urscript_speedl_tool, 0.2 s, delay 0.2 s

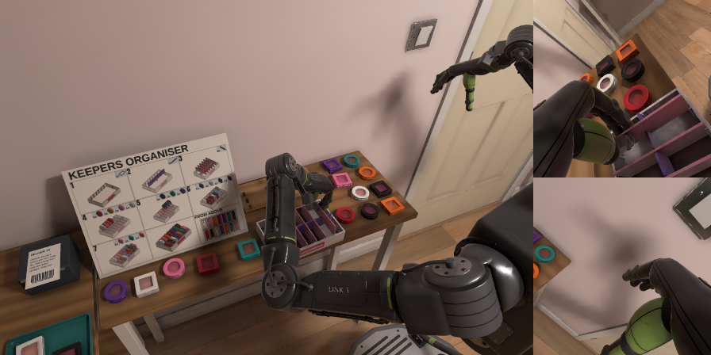R 540 543 910, 0 100 0, -54 0 84, 96, tips 15 -12 123, 21 106 124, 4 106 125, -13 107 122, -28 104 102. L 150 771 686, 8 100 3, -91 8 -41, 0, tips 15 -40 124, 23 -53 125, 6 -53 125, -10 -43 56, -22 -42 51. Base. Camera 1621, 0 69 73, 100 1 0

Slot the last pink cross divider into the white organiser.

speedl(in_tool([0.000, 0.000, 0.000, 0.00, 0.00, 0.00]), a=5) # right
rq_move(0) # right
set_thumb([0.000, 0.000, 0.000]) # right
set_index([0.000, 0.000, 0.000]) # right
set_middle([0.000, 0.000, 0.000]) # right
set_ring([0.000, 0.000, 0.000]) # right
set_little([0.000, 0.000, 0.000]) # right
speedl(in_tool([-0.001, 0.000, 0.024, 0.00, 0.00, 0.00]), a=5) # left
rq_move(255) # left
set_thumb([0.000, 0.000, 0.000]) # left
set_index([0.000, 0.000, 0.000]) # left
set_middle([0.000, 0.000, 0.000]) # left
set_ring([0.000, 0.000, 0.000]) # left
set_little([0.000, 0.000, 0.000]) # left
set_base([0.000, 0.000, 0.00])
